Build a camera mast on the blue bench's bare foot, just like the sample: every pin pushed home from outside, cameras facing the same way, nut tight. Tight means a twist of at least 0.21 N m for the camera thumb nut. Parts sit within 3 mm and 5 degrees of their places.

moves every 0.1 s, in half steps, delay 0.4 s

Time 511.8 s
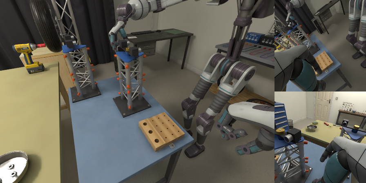C537 R474568459527590466419502442036t522518653i522595655m508554593e549513586 L562580298499600500534501406009t521463653i523420655m508445593e674497274

R477532476493490495500t500504500i500496500
R477532476493490493500t500504500i500496500
R478532474491490492500t500504500i500496500
R476532476491490492500t500504500i501496500
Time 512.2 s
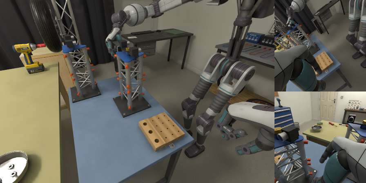C537 R469575453534586462423503436029t521522653i522590655m508554593e544523579 L562580298500600500534500406009t521463653i523420655m508445593e674497274

R476532476493490493500t500504500i501496500
R476530476493490493500t500504500i501496500
R476530474493490493500t500504500i500496500
R478530474493490495500t500504500i500496500
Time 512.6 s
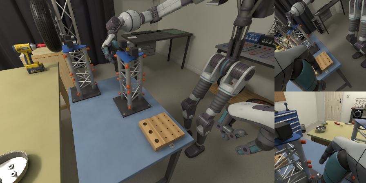C537 R464583447543581460429503429022t522527653i523585655m509554593e539534568 L562580298500600500534500406009t521463653i523420655m508445593e674497274

R481526477493490495500t500504500i500496500
R485524479493490495500t499504500i500496500
R489520480495492495500t499504500i500496500
R495516481497494495500t500504500i501496500
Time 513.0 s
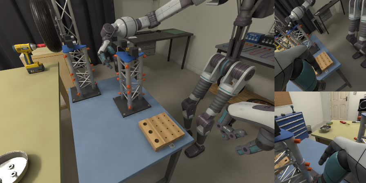C537 R459589442551576459435502424015t522532653i523581655m508554593e534542556 L562580298500600500534500406009t521463653i523420655m508445593e674497274

R503510482497494495500t500505500i500496500
R511508483496494497500t500505500i500496500
R512504488t500505500i500496500
R514500488t500505500
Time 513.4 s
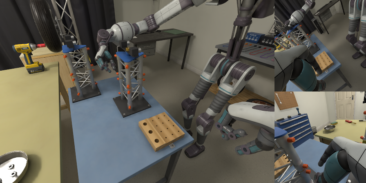C537 R457593438556572459440501420009t521536653i524577655m508554593e531546549 L562580298500600500534500406009t521463653i523420655m508445593e674497274

R514500490500500498500t500505500
R513502492t500502499i500497499m500500499e499496504
R511500492t500505498i501493498m500500497
R509498493t500501500i500499500m500501500
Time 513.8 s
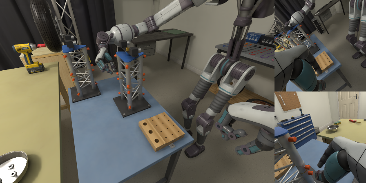C537 R459594434558571459443500418001t521542653i524572655m508554593e531548545 L562580298499600500534501406009t521463653i523420655m508445593e674497274

Rt500503500i500499500m500500499
Rt500505499i500497499m500500497
Rt500499501i500503501m500500501
Rm500500502
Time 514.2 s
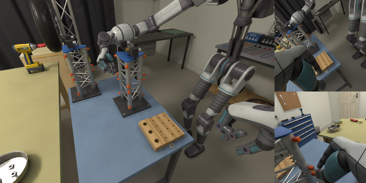C537 R462594432559570460443501418000t522547652i525567654m509554591e531548546 L562580298499600500534501406009t521463653i523420655m508445593e674497274

Rt500498501i500502501
R505500497500500502500t500504500i500496500
R509498493t500506500i500495500
R509498493t500503500
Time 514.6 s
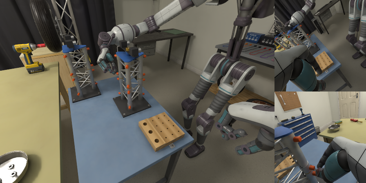C537 R462594432559570460443501418000t521547653i525569655m508555592e531548546 L562580298499600500534501406009t521463653i523420655m508445593e674497274

R505500495t501504499i501496499m500500499
R505502497t500505498i501495498m500500496
Ri501495499
R504500499t500505499m500500496
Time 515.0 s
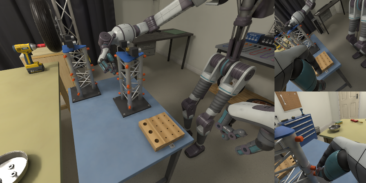C537 R463594431558570459443500418000t521549654i525567655m508555593e532548547 L562580298499600500534501406009t521463653i523420655m508445593e674497274

R505500497m500500497
Rm500500497
Rt500503499i500498499m500499500
Rt500502499m500500503
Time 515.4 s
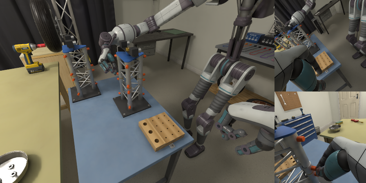C537 R464594431558571459443500418000t521550653i525567656m509555589e532548547 L562580298499600500534501406009t521463653i523420655m508445593e674497274

Ri500499500m500500504
Rt500502499i500501500m500500504
Rm500500503
Rt500503499
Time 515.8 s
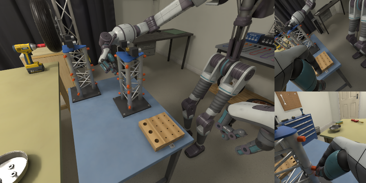C537 R464594430558571459443500418000t521549654i525565655m509554587e532548547 L562580298499600500534501406009t521463653i523420655m508445593e674497274

hold
R502500500m500500501
hold
hold
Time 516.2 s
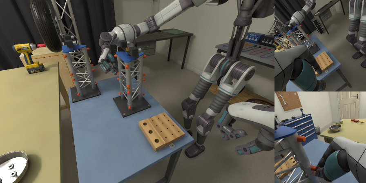C537 R464594430558570459443500418000t521547654i525564655m508554592e532548547 L562580298499600500534501406009t521463653i523420655m508445593e674497274

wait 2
R482500513
R466504525
R463524527502502500500
R474552520506502499500t500503499
R486576512506502499500i500503501
R491590503e501524470
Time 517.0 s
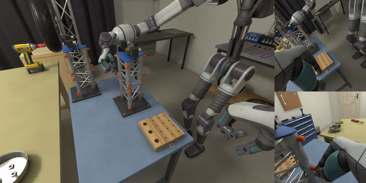C537 R463594431558570459443500418000t521547654i525564655m508554593e532548547 L562580298499600500534501406009t521463653i523420655m508445593e674497274

R492596501500500500500
R491594503t501505498i501497499m500500498
R496590501498498502500t501509497i501493497m500500496
R501580496498496502500t501511497i501490497
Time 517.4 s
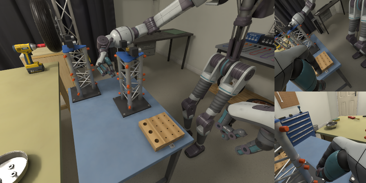C537 R457607436558571461442503419000t521547654i525565655m508554593e531552541 L562580299499600500534501406009t521463653i523420655m508445593e674497274

R514554488498498502500t500504499i500497499m500500496
R525526482m500500496
R529510482500500502500t501502499i501498499m500500496
R525502484t500501499i500502500m500500499
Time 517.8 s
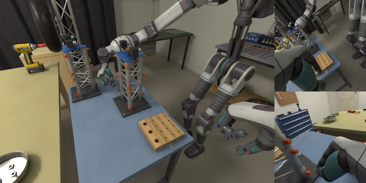C537 R455625436559570460442502418000t521550653i526565655m509554591e531558532 L562580298500600500534500406009t521463653i523420655m508445593e674497274

R516500490m500500503
Rt500503499m500500505
Rt501504499i500502500
Rm500500501
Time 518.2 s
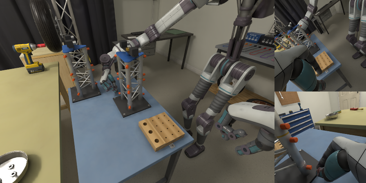C537 R459632433559570460443500418000t520548653i526564655m509554586e534562529 L562580298499600500534501406009t521463653i523420655m508445593e674497274

hold
hold
hold
hold
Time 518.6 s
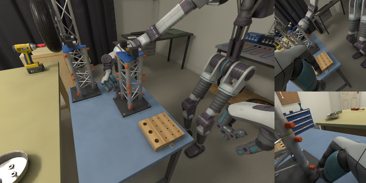C537 R461633432558570460443500418000t520547653i526563655m509554590e535562530 L562580298499600500534501406009t521463653i523420655m508445593e674497274

hold
Rt500503499
hold
R505500497500498500500
R507500493e497496504
R507500493
R505500497m500500499
R505500497
R505500497
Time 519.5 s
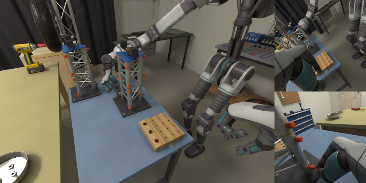C537 R462633431559570460444500417000t520547653i526563655m509554589e535562530 L562580299499600500534501406009t521463653i523420655m508445593e674497274

R505500497
R505500497i500503501
hold
hold
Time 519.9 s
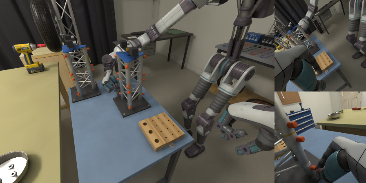C537 R463633430559570460444500417000t520547653i526563655m509554589e535562531 L562580298499600500534501406009t521463653i523420655m508445593e674497274

Rt500504499i500501500m500500499
Rm500500498
Rm500500498
Rt500502499i500502500
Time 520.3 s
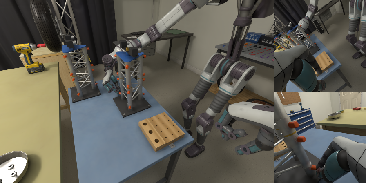C537 R463632430559570460444500417000t520548653i526565655m509554589e535562531 L562580299499600500534501406009t521463653i523420655m508445593e674497274

Rm500500501
hold
hold
Rt500504499m500500499
Ri500502500
